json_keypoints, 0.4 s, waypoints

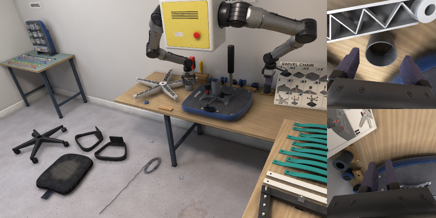R 396 -330 817, -1 0 -100, -100 -2 1, 18. L 410 310 717, 0 0 -100, 26 -97 0, 83. Base. Camera -1225 -672 1640, 67 53 -52, 55 -82 -14
{"right": {"points": [397.1, -329.8, 937.4, 415.2, -329.8, 817.3, 377.5, -330.4, 817.5]}, "left": {"points": [410.6, 310.6, 836.7, 423.5, 260.2, 716.9, 396.6, 360.1, 716.6]}, "base": [0.0, 0.0, 0.000]}

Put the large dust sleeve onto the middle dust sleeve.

{"right": {"points": [397.1, -329.7, 937.4, 415.2, -329.7, 817.2, 377.5, -330.3, 817.5]}, "left": {"points": [410.5, 310.9, 813.1, 422.9, 263.1, 693.2, 397.4, 358.1, 693.0]}, "base": [-0.1, 0.2, 0.000]}
